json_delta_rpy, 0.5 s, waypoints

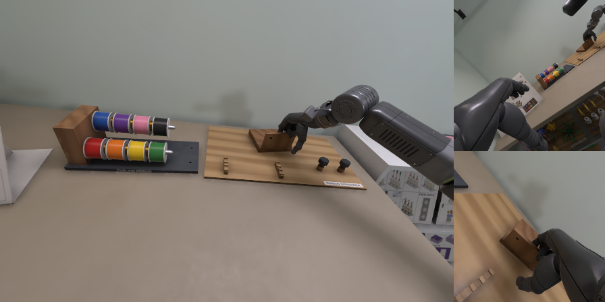R 611 -449 864, 11 0 -99, 99 2 11, 37, tips 15 11 124, 16 82 125, 6 44 76, -10 40 66, -21 39 60. L 199 330 1067, 45 -21 -87, -78 37 -50, 96, tips 15 12 123, 21 -106 124, 4 -106 125, -13 -107 122, -28 -104 102. Base. Head -24 20. Camera 237 -37 1174, 71 -39 -59, -39 -91 13

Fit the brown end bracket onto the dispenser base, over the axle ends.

{"right": {"position": {"x": 11.9, "y": -2.1, "z": 2.4}, "rotation": {"roll": 0.4, "pitch": 4.9, "yaw": -3.1}, "grip": 0.35, "thumb": {"thumb_x": 0.0, "thumb_y": 0.5, "thumb_z": -0.1}, "index": {"index_x": -0.7, "index_y": -5.1, "index_z": -0.1}, "middle": {"middle_x": 0.3, "middle_y": -0.2, "middle_z": 0.9}, "ring": {"ring_x": 0.0, "ring_y": 0.0, "ring_z": 0.1}, "little": {"little_x": 0.3, "little_y": 0.0, "little_z": 0.1}}, "left": {"position": {"x": 0.1, "y": -0.2, "z": 0.0}}, "base": {"forward": 0.0, "left": 0.1, "turn_left": 0.0}}
